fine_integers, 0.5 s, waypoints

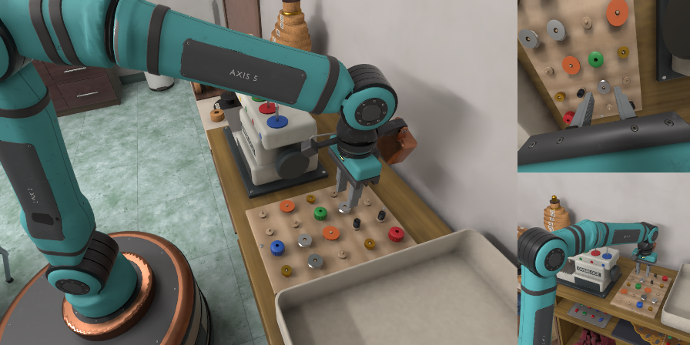R 643 -326 54, 0 0 -100, 23 97 0, 37. Camera 300 -634 530, 32 67 -67, 87 -49 -8
64284,-32617,5442,-3653,-31180,-47,3688

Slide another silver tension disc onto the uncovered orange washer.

64306,-32650,2037,-3527,-31224,-20,3688
